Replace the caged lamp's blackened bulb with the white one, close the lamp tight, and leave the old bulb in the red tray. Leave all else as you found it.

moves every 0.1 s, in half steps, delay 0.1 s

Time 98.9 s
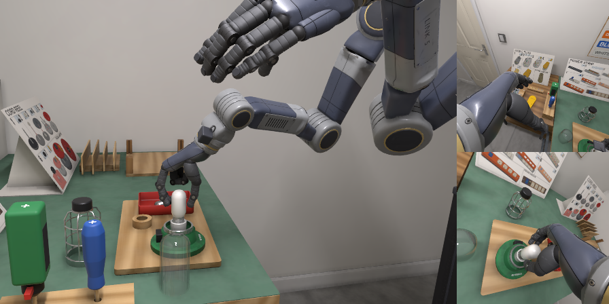C514 R478573442501600500401501516037t515521624i524573625m507573625r490540566l479539558e564538486 L505498365448578536564507577096t515512623i521394624m504394625r487393622l472396602e578519408

R499498498498394501500
R503498501498396501500
R503498501498396501500
R503498501498396501500
R500496500497394499500
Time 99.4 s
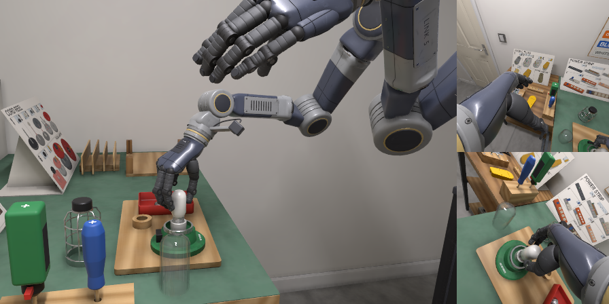C514 R478573442501600501434501425037t515521624i524573625m507573625r490540566l479539559e560529502 L505498365448578536564507577096t515512623i521394624m504394625r487393622l472396602e578519408

R499496498497392499500
R501496496497392499500
R503496497498392501500t500504500i500495500m500495500
R501498497498390501500
R501500497498402501500t500504500i500495500m500494500
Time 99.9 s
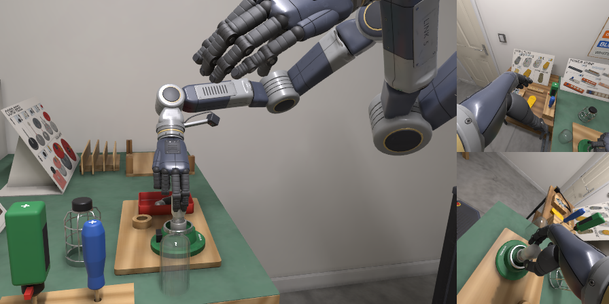C514 R478573442500600501529501404035t515522624i524572625m507572626r490540566l479539559e536514497 L505498365448578536564507577096t515512623i521394624m504394625r487393622l472396602e578519408

R503498497500442500500t500503501i500494500m500494500
R504496499t500499500i500494500m500497500
Rt500503499i499498499m500499499
R503498501500500500500t500510497i499497498m500497498r500500498l500500499
Rt501516496i499494498m499494497r500500497l501500497
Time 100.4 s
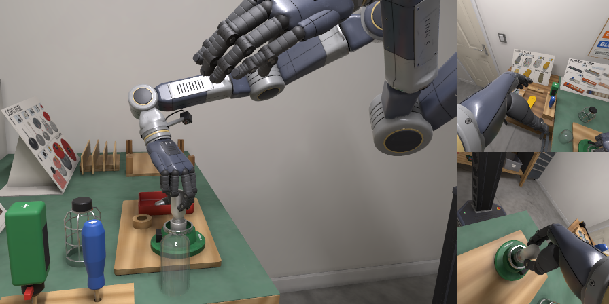C514 R478573441500600500569500427028t515523624i524566626m507566626r490540566l479539559e526506485 L505498365448578536564507577096t515512623i521394624m504394625r487393622l472396602e578520408

Rt501515496i499493498m499493497
R504498499501510502500i499492498m500492497r500500497l501501497e500498513
R504498499501550502500t501514497r500500497
R504500501500590500500l500500498
R504500501500606500500r500500497l500500498
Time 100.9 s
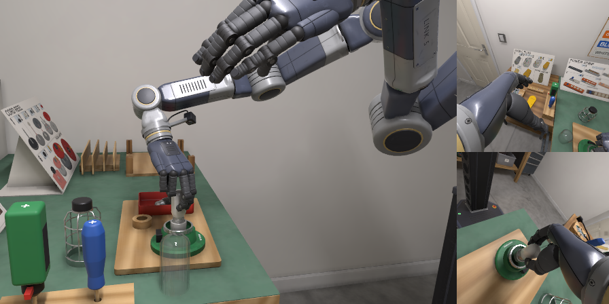C514 R478574442500600501556501417025t515526624i524567625m506566625r490540562l479540555e529508490 L505498365448578536564507577096t515512623i521394624m504394625r487393622l472396602e578519408

R504500501500608500500e589556558
R504500499500606500500t503514496r500501497l500501498
R504502499502604499500
R503502497502602499500
R505500496501600502500r500501498l500501498
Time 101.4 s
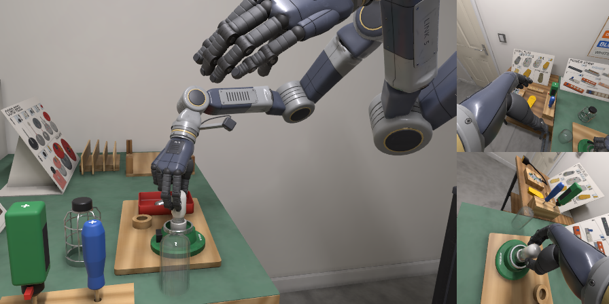C514 R478574442501600501452501412025t514526624i524566625m507566625r490541558l479541552e556526504 L505498365448578536564507577096t515512623i521394624m504394625r487393622l472396602e578519408

R505500496501598502500
R503500497503598501500
R503500497502600499500t504515497r499502499
R503500497502606499500e498526437
R503500497503608501500
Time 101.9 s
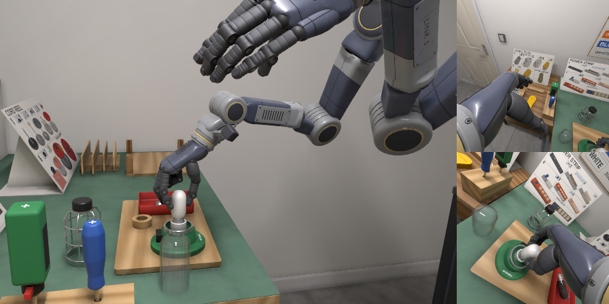C514 R478574442501600499402501478025t514526624i524566625m507566625r490542556l478542551e567536493 L505498365448578536564507577096t515512623i521394624m504394625r487393622l472396602e578519408

R503500497504608501500e442494448
R503500497504610499500
R501500496504610499500t503514496m499493498
R503498495504580501500t501507498i499497499m500497499
R503498495503536501500t501500500i500501500m500501500
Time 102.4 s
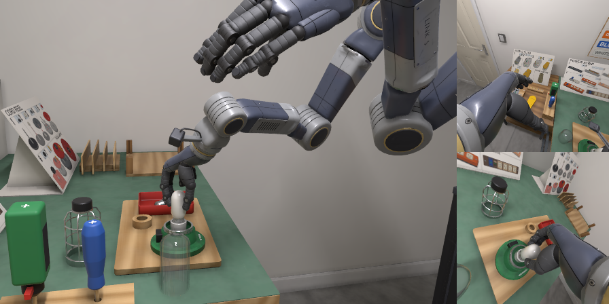C514 R478574442501600499431501572025t514526624i524566625m506566625r490543556l478542551e553534477 L505498365448578536564508577096t515512623i521394624m504394625r487393622l472396602e578519408

Rt501498500i500502500m501502500
Rt501497500i500503500m500502500
Rt501496500i500504500m500503500
Rm500503499
R502500499
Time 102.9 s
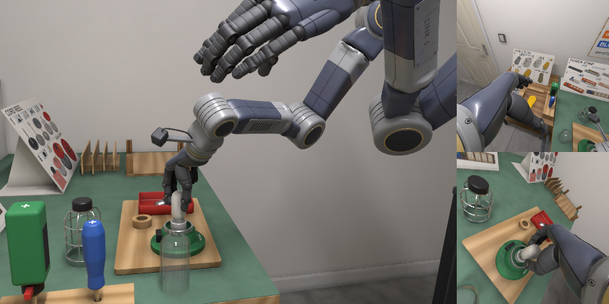C514 R478574441499600499443501582032t514522624i524570625m506570625r490543556l478542551e550533474 L505498365448578536564507577096t515512623i521394624m504394625r487393622l472396602e578519408

Ri500501500m500502500r500499502l500499501
R503496501i500501500r500498504l500498504
R504494501r500497505l501497504
R504494501500472500500r500499506l501499505e512504523
R502498499500426500500r500500503
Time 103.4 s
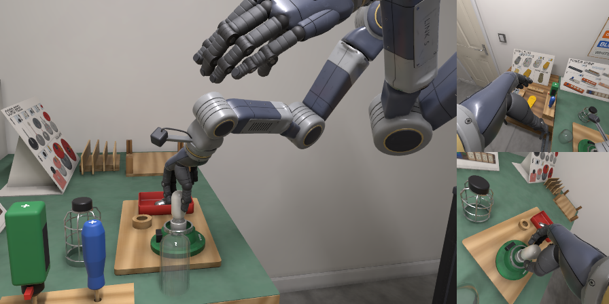C514 R478573441500600499441500581037t515521624i524572625m506572625r490540560l478539554e551534476 L505498365448578536564507577096t515512623i521394624m504394625r487393622l472396602e578519408

R502498499500400500500r500500502l500500502
R504498499500392500500r500500502l500500502e569518553
R504498499500390500500
R502498499498390501500r500500502e533494554
R501498497498392501500r500500502l501500501
